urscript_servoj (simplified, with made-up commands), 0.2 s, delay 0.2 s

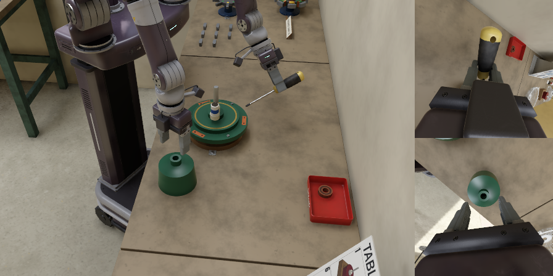R joints 15 31 26 95 1 29 77, 441 -287 157, -1 1 -100, 100 -6 -1, 64. L joints -10 27 40 93 1 -19 50, 554 103 165, 63 -10 -77, 49 -72 49, 29. Torso joints 784. Base. Camera 1014 -917 944, -44 60 -67, 81 59 -1
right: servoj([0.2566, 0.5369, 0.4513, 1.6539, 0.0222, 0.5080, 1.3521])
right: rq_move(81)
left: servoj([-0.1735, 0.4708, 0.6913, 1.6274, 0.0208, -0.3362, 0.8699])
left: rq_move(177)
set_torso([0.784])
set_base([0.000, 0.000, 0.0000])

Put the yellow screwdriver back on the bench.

right: servoj([0.2548, 0.5586, 0.4638, 1.6458, 0.0093, 0.4788, 1.3645])
left: servoj([-0.1789, 0.5853, 0.6196, 1.5235, 0.0275, -0.0590, 1.2763])
left: rq_move(254)
